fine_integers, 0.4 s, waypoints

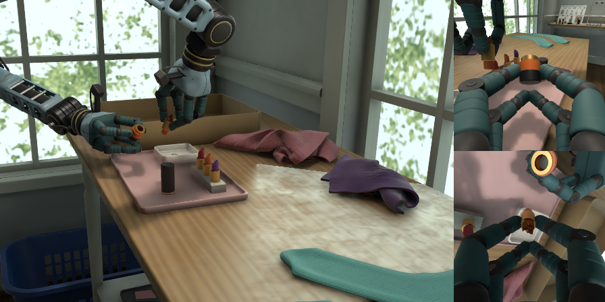R 504 -318 874, -4 46 -89, -12 88 46, 10, tips 19 -14 129, 19 12 130, -19 5 130, -19 -5 130. L 422 -290 837, 19 -98 -7, -98 -19 0, 18, tips 19 18 130, 19 -16 131, -19 -5 130, -19 5 130. Camera -101 -1163 1126, 63 72 -29, 75 -66 2
50376,-31818,87404,2010,-30368,-7470,1022,1858,-1442,12938,1857,1200,13012,-1857,460,13002,-1857,-460,13002,42183,-29027,83657,14012,-11593,13115,1819,1913,1791,12998,1857,-1648,13051,-1857,-506,13014,-1857,534,12995

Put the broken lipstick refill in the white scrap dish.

53954,-27654,85226,2353,-31803,-2166,0,1858,1158,11538,1857,-2796,9981,-1857,-3284,9721,-1857,3285,9720,42182,-29025,83671,14011,-11593,13113,309,1908,550,12519,1757,446,12062,-1857,1393,11913,-1857,-1301,11899
